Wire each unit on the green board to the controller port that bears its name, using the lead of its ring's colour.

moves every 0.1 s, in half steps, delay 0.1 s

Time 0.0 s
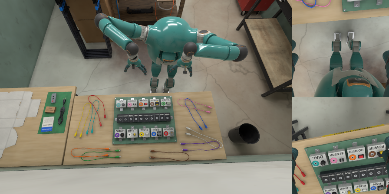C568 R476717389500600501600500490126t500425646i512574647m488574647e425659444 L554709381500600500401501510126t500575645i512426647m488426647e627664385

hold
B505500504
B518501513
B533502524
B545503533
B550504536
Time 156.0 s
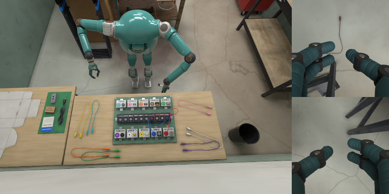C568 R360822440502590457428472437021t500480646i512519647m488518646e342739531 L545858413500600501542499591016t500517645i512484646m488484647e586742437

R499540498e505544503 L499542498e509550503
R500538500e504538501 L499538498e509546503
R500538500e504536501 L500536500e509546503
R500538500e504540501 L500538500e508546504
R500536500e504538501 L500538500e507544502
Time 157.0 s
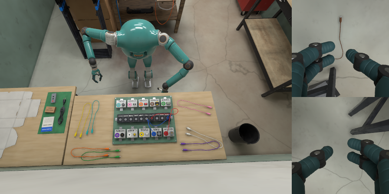C568 R359845439502590456428471437021t500480646i512519647m488518646e344762532 L545881413500600501542499591016t500517645i512484646m488484647e590769438

R500534500e504532501 L500534500e507540502
R499538498e504538501 L500540500e507544502
R500540500e504538501 L500542500e506546500
R500544500e504540501 L500544500e507548502
R500544500e506540500 L500542500e507550502
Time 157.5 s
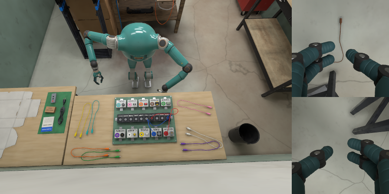C568 R359855439502590457428471437021t500480646i512519647m488518646e345772532 L545891413500600501542499591016t500517645i512484646m488484647e592781439

R500540500e504538499 L500540500e507548502
R500538500e504534499 L500538500e506544500
R500540500e506536498 L500540500e506544500
R500538500e506536500 L500540500e506546500
R500538500e506536500 L500540500e508546499
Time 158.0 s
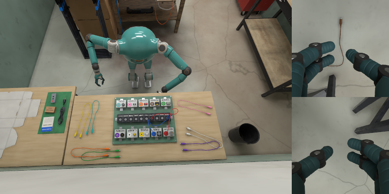C568 R359866439502590457428471437021t500480646i512519647m488518646e347782532 L545901413500600501542499591016t500517645i512484646m488484647e594794439

R500540500e506536498 L500540500e508548499
R499544498e506538498 L500544500e508552499
R499542498e506538498 L500544500e508552499
R500542500e508538499 L500542500e508552499
R500540500e508536499 L499540498e508548499
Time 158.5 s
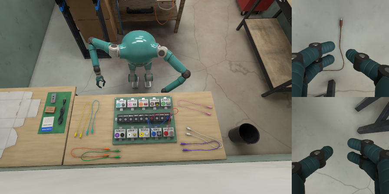C568 R359878439502590457428471437021t500480646i512519647m488518646e348792531 L545914413500600501542499591016t500517645i512484646m488484647e596808439

R500540500e506534498 L499540498e508546499
R500538500e506532498 L500538500e508546499
R500540500e508534499 L500538500e508548499
R500540500e508534499 L500540500e509548501
R500536500e508532499 L500538500e509546501
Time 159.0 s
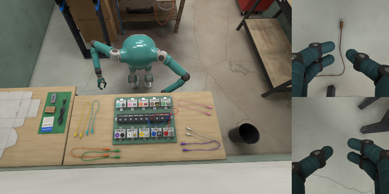C568 R359889439502590457428471437021t500480646i512519647m488518646e350802531 L545925412500600501542499591016t500517645i512484646m488484647e598821438

R500536500498500501500e508532499 L499536498e509544501
R500536500e508532499 L499534498e507544502
R500534500e508532497 L500534500e507542502
R499532498e506530498 L501534497e507542502
R499530498e506528498 L499530498e508540504
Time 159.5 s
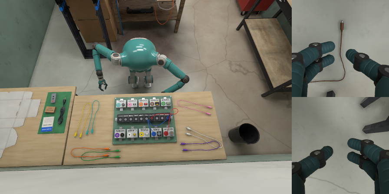C568 R359899439502590456428471437021t500480646i512519647m488518646e352811531 L545935412500600500542499591016t500517645i512484646m488484647e600834439

R500526500e506524500 L500524500e508536506
R501520502e507520502 L500518500e506528506
R500514500 L500514500e505520509
L500508500498500501500e501512508
Le500506506
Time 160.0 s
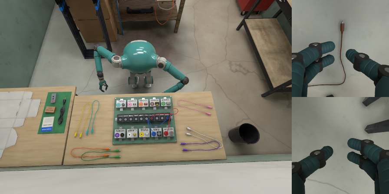C568 R359906439502590456428471437021t500480646i512519647m488518646e354817530 L545941412500600500542500591016t500517645i512484646m488484647e601843440

hold
hold
L498522501t500505501i500495500m500495500
L499544503
L501562504m500496500
